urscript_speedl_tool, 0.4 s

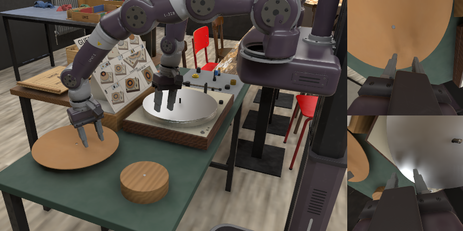R -24 490 1020, -12 99 -7, 83 14 54, 44. L -248 540 874, 13 99 6, 83 -14 54, 43. Base. Camera 608, 1 46 89, 100 -2 0

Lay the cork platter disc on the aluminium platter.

speedl(in_tool([-0.001, -0.002, 0.000, -0.01, 0.00, 0.00]), a=5) # right
rq_move(137) # right
speedl(in_tool([0.000, -0.001, 0.000, 0.00, 0.00, 0.00]), a=5) # left
rq_move(139) # left
set_base([0.233, 0.149, 0.004])
